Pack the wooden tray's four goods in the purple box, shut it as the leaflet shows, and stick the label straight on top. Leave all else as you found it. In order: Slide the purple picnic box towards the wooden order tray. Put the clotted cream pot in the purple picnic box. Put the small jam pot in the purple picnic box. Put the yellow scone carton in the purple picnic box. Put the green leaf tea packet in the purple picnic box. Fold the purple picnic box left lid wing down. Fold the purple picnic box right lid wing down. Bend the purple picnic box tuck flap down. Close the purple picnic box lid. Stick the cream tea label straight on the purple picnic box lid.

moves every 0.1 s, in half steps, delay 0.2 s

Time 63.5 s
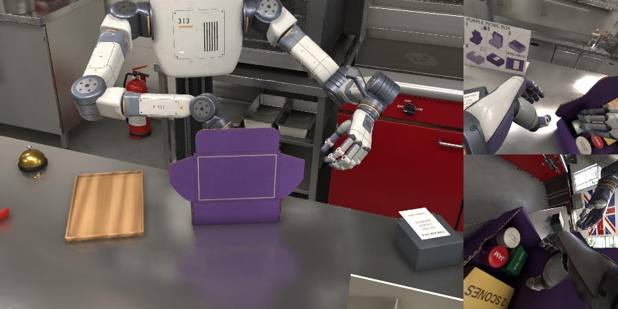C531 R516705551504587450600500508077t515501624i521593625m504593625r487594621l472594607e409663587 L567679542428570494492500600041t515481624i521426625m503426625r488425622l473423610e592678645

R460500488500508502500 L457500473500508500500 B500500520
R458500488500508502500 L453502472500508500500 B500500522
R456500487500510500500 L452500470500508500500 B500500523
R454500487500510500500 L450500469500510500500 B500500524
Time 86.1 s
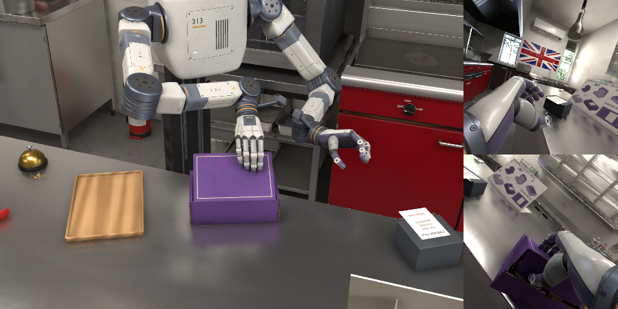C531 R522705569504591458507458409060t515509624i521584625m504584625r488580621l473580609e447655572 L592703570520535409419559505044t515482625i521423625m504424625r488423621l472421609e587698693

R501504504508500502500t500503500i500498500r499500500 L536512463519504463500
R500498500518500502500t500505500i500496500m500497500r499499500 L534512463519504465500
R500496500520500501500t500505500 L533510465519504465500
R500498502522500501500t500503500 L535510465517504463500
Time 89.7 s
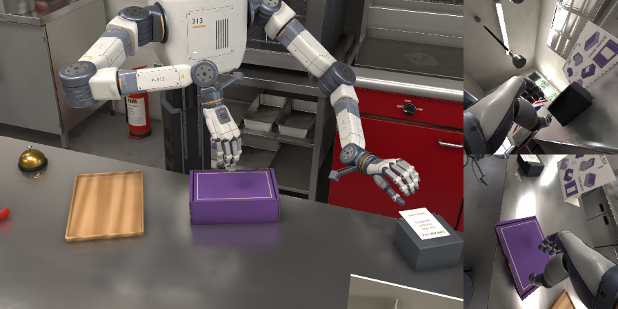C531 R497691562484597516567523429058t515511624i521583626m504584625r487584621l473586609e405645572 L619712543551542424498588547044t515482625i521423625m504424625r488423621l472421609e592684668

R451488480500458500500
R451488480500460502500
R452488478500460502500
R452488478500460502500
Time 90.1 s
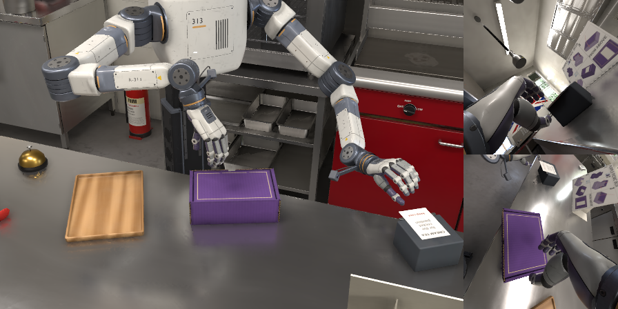C531 R487688557480597510585523452058t515511624i521583626m504584625r487584621l473586609e395643576 L619712543551542424498588547044t515482625i521423625m504424625r488423621l472421609e592684668

R451488480500460500500
R449486480500460500500
R449486480500460502500
R455488483501464502500
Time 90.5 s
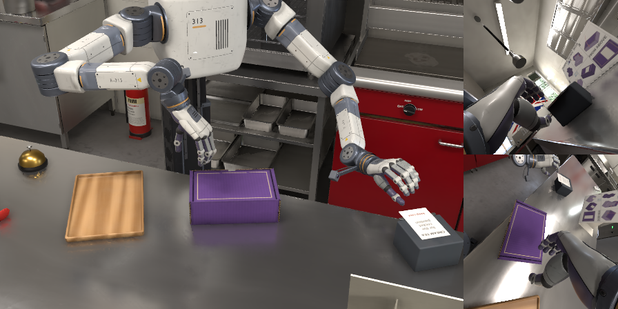C531 R477685553477597504595523477058t515511624i521583626m504584625r487584621l473586609e388642580 L619712543551542424498588547044t515482625i521423625m504424625r488423621l472421609e592684668

R466492486501470502500
R478496491500480500500
R489498495
hold
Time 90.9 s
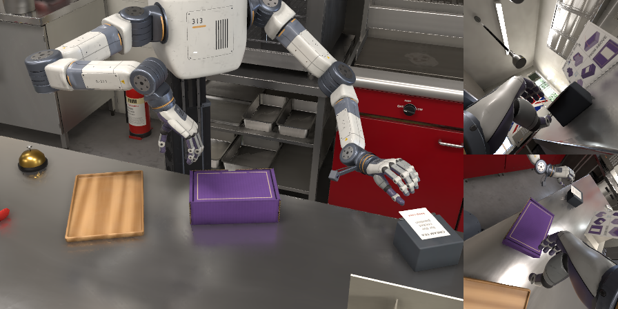C531 R469683550476597499597524498058t515511624i521583626m504584625r487584621l473586609e384642582 L619712543551542424498588547044t515482625i521423625m504424625r488423621l472421609e592684668

hold
hold
L505500479t500495500i500505500m500505500r500505500l500504500
L511500455500498500500
L512500439500496500500t500495500i500505500m500505500r500505500l500504500
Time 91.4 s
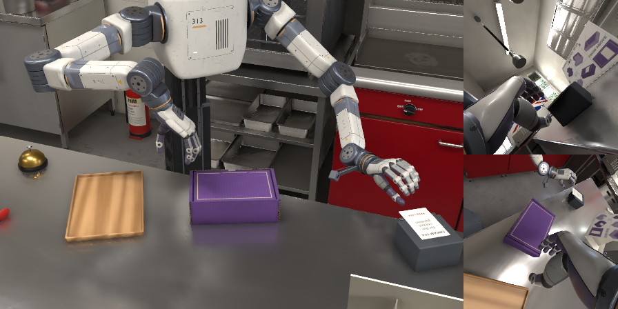C531 R469683549476597499597524499058t515511624i521583626m504584625r487584621l473586609e384642582 L619712543551542424498588547044t515482625i521424625m504424625r488423621l472421609e591683667

L512502441t500495500i500505500m500505500r500505500l500505500
L510500451t500495500i500505500m500505500r500505500l500505500
L509498463t500495500i500505500m500505500r500505500l500505500
L505498481t500494500i500505500m500505500r500505500l500505500
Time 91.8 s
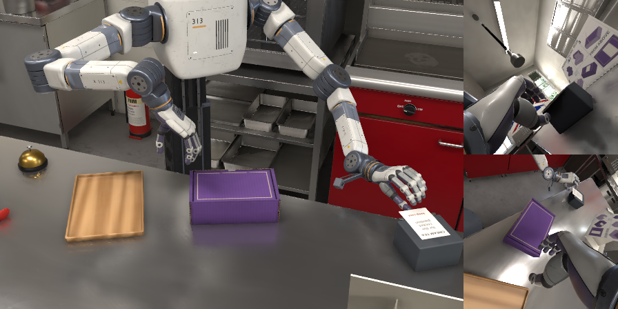C531 R469683549476597499597524499058t515511624i521583626m504584625r487584621l473586609e384642582 L622712532552542425497588547030t515476625i521431625m504431625r488430621l472427609e582680652

L502500492t500494500i500505500m500505500r500505500l500505500
Lt500495500i500505500m500505500r500505500l500505500
Lt500494500i500506500m500505500r500505500l500506500
Lt500494500i500506500m500505500r500505500l500506500
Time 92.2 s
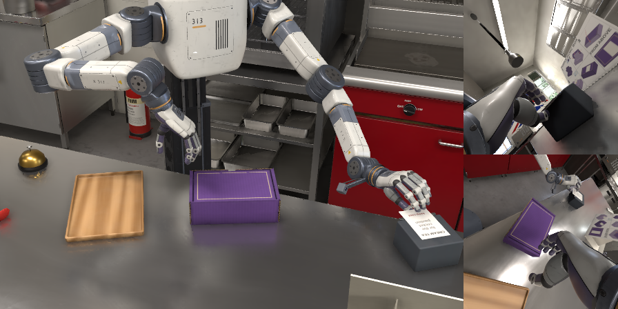C531 R469683549476597499597524499058t515511624i521583626m504584625r487584621l473586609e384642582 L623712528552542425497588547017t515469625i521437626m504438626r488436622l472433609e578678647

Lt500494500i500506500m500506500r500505500l500506500
Lt500494500i500506500m500506500r500505500l500506500
Lt500494500i500506500m500506500r500505500l500506500
L500490500t500493498i500504499m500502499r500506500l500505500
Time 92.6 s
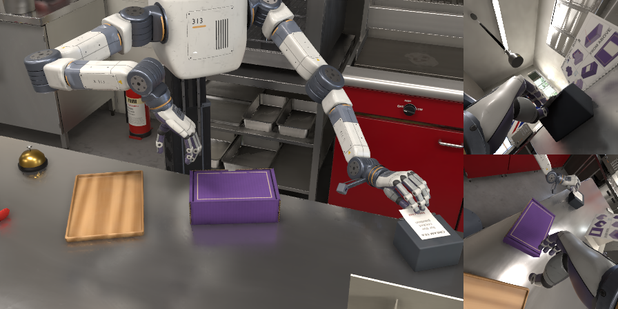C531 R469683549476597499597524499058t515511624i521583626m504584625r487584621l473586609e384642582 L623712528552542425497588547004t515462625i521444626m504444626r488442622l472441609e578678647

L501472496t501483493i499509496m500504498r500507500l500506500
L501456494t503473487i499514493m500506496
L501444494t504472485i498516492m501508495
L501440494t503473487i498517493m501510495r500502500l500502500
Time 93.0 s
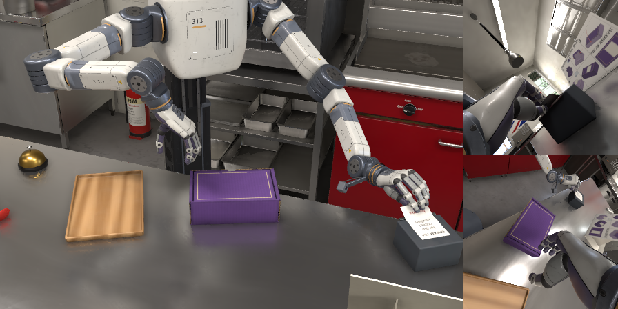C531 R469683549476597499597524499058t515511624i521583626m504584625r487584621l473586609e384642582 L623708527552542426497588547000t515458624i521446626m504447625r487450622l472448610e582677649

L501440494t503475488
L495446495t502477488i502519492
L482450498
L461458507e520504527
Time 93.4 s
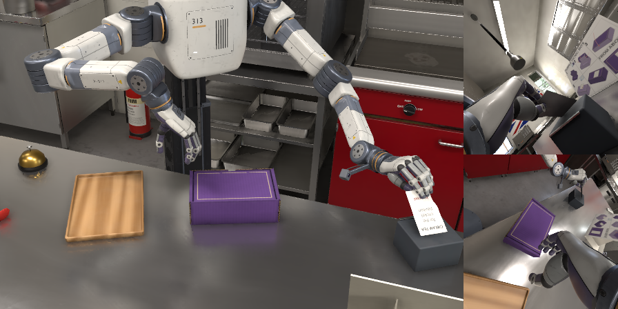C531 R469683549476597499597524499058t515511624i521583626m504584625r487584621l473586609e384642582 L623695526552542426497588547000t516455623i517445626m504448625r487453622l472451610e587675652

L432470519499504498500
L411484526
L402490530498504500500t501477489i503520491
L400494530500504500500
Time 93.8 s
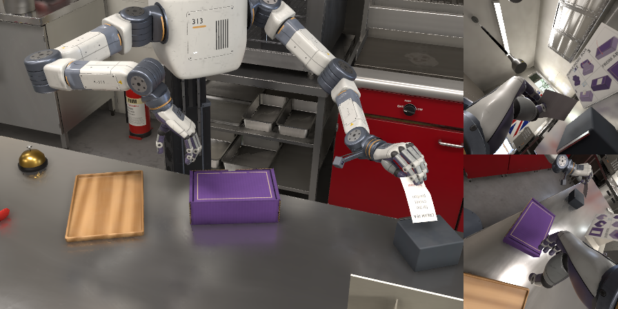C531 R469683549476597499597524499058t515511624i521583626m504584625r487584621l473586609e384642582 L613689528551541425499588547000t516455623i516446626m504448625r488453622l472451610e590678659

L401496528500506500500
L403494528498504500500t497477489i498519491m501507496e494518515
L400494530498504500500t497478489m500504498
L400494530498504500500
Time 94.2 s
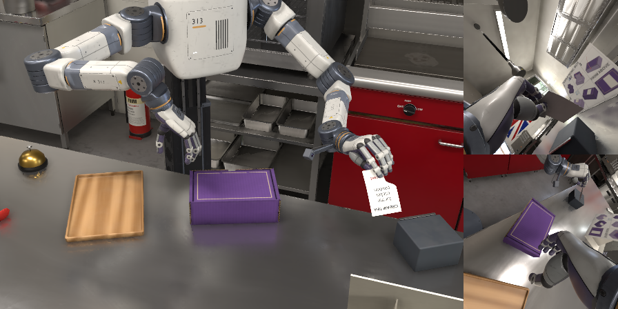C531 R469683549476597499597524499058t515511624i521583626m504584625r487584621l473586609e384642582 L593687534549541423500588547000t517454623i523446626m504453623r488453622l472451610e589683664

L401496528500504500500
L399496527498504500500t500482491i494516493m501504498
L398498529498506500500e478520497
L400502530t501485493i495517492
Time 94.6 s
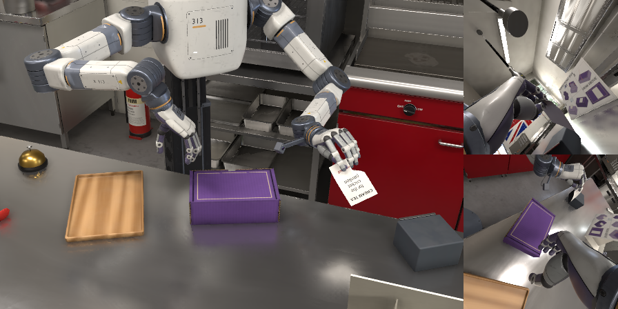C531 R469683549476597499597524499058t515511624i521583626m504584625r487584621l473586609e384641582 L572686540547540422501589546000t515451622i526448625m504452623r488453622l472451610e585688665

L403502528498504500500t501490496i500516493m500502499
L398506529500504500500t501489495i498520491m500503498
L400506530500504500500t500488494i495518492e461524493
L400508530498504500500i495517492e459522490
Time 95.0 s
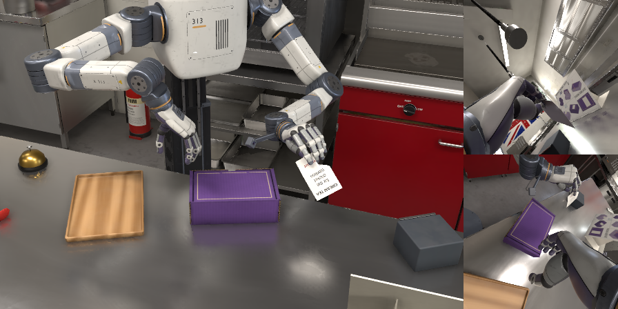C531 R469683549476597499597524499058t515511624i521583626m504584625r487584621l473586609e384642582 L552686546545539419503589545000t516451622i524447626m504451623r488453622l472451610e579694664

L400508530498504500500i493513494m501505498
L403508528498504500500
L403508528500504500500t503491496i501514494m502504498
L398508529498506500500
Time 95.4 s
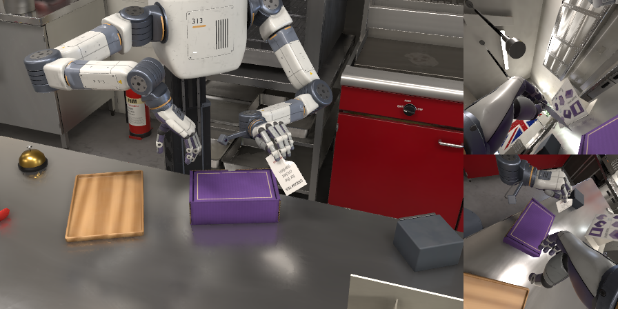C531 R469683549476597499597524499058t515511624i521583626m504584625r487584621l473586609e384641582 L531688552543538418504590544000t513452622i519447626m503450624r488453622l472451610e569699662

L398506529t503491497e443518488
L411506526500504500500i498515493m501505498e449514488
L427506522500504500500e457512492
L451506515e468508496
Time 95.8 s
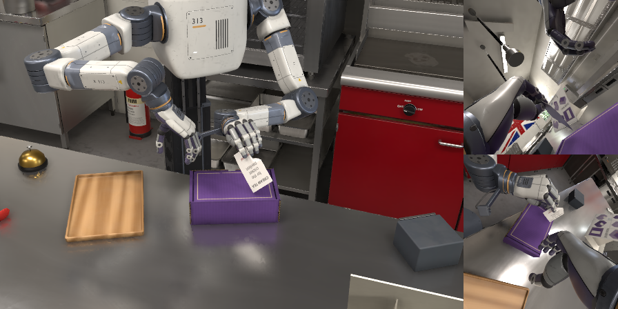C531 R469683549476597499597524499058t515511624i521583626m504584625r487584621l473586609e384641582 L510689558540537416506590543000t515452622i523447626m504450624r488453622l472451610e557703660

L478502507
hold
hold
L500488498
